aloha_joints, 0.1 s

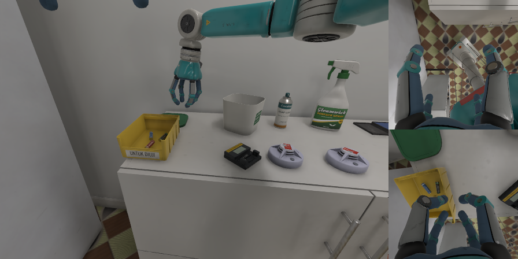R joints 66 53 -58 66 -97 81 36, 590 -356 152, 12 9 -99, -97 23 -9, 32, tips 0 -22 123, 23 0 123, 0 23 123, -23 0 123. L joints 133 21 -98 86 -44 73 -12, 348 -67 359, 0 0 -100, 0 -100 0, 126, tips 0 73 123, 73 0 123, 0 -73 123, -73 0 123. Torso joints 547. Camera 149 -56 312, 71 -55 -44, -61 -79 0
[2.324, 0.373, -1.709, 1.493, -0.760, 1.278, -0.212, 1.00, 0.000, 0.073, 0.123, 0.073, 0.000, 0.123, 0.000, -0.073, 0.123, -0.073, 0.000, 0.123, 1.148, 0.931, -1.019, 1.144, -1.686, 1.415, 0.633, 0.25, 0.000, -0.022, 0.123, 0.023, 0.000, 0.123, 0.000, 0.023, 0.123, -0.023, 0.000, 0.123, 0.547]

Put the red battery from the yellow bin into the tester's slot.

[2.324, 0.373, -1.709, 1.493, -0.760, 1.278, -0.212, 1.00, 0.000, 0.073, 0.123, 0.073, 0.000, 0.123, 0.000, -0.073, 0.123, -0.073, 0.000, 0.123, 1.173, 0.833, -1.028, 1.117, -1.696, 1.389, 0.651, 0.25, 0.000, -0.023, 0.123, 0.023, 0.000, 0.123, 0.000, 0.023, 0.123, -0.023, 0.000, 0.123, 0.547]
